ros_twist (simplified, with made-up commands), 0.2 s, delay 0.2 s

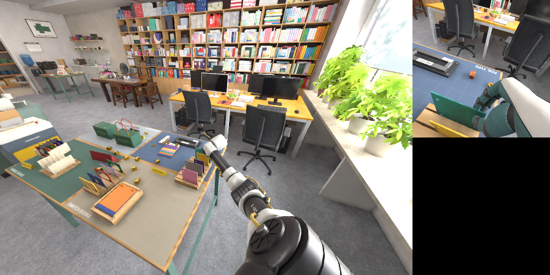R 554 -610 121, 39 17 -91, 36 -93 -2, 6, tips 15 36 124, 24 57 125, 7 57 125, -10 40 66, -21 39 60. Base. Head -46 32. Camera 56 -70 712, 59 -60 -54, -72 -70 0

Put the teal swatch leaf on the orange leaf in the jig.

twist: {linear: {x: 0.000, y: 0.000, z: 0.000}, angular: {x: 0.00, y: 0.00, z: 0.00}}
gripper: {position: 0.000}
thumb: {thumb_x: 0.000, thumb_y: 0.007, thumb_z: 0.000}
index: {index_x: 0.000, index_y: -0.006, index_z: 0.000}
middle: {middle_x: 0.000, middle_y: -0.006, middle_z: 0.000}
ring: {ring_x: 0.000, ring_y: 0.000, ring_z: 0.000}
little: {little_x: 0.000, little_y: 0.000, little_z: 0.000}
cmd_vel: {linear: {x: 0.000, y: 0.000}, angular: {z: 0.00}}
head: {pan: 0.00, tilt: 0.00}
